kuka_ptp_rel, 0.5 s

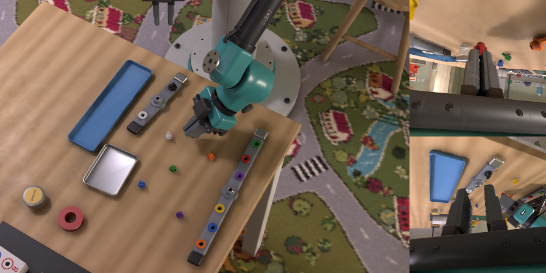R joints -7 24 142 -117 20 107, 506 -152 138, 41 5 -91, -18 98 -3, 20. L joints -16 60 79 32 23 102, 739 -49 41, 29 -59 -75, 89 45 0, 3. Camera 1473 47 1301, -50 -5 -87, -13 99 2

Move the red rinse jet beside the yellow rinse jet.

L: PTP_REL {A1 2.92, A2 -4.96, A3 4.19, A4 -0.21, A5 13.33, A6 -16.10}
L: GRIP(0.0)
